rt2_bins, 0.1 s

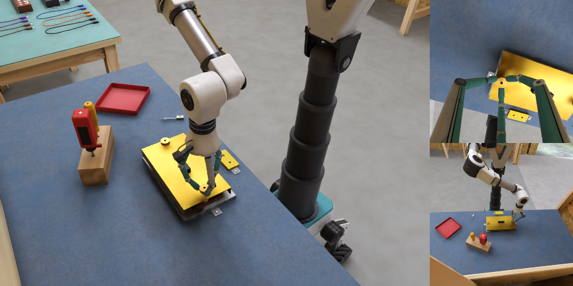R 517 66 81, 0 0 -100, -30 -95 0, 22, tips 0 -18 199, 15 9 200, -15 9 199. Base. Camera 885 592 808, -45 -59 -67, -79 61 0

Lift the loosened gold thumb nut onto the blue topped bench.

0 128 128 128 128 128 128 244 128 128 128 128 128 128 128 128 128 128 128 128
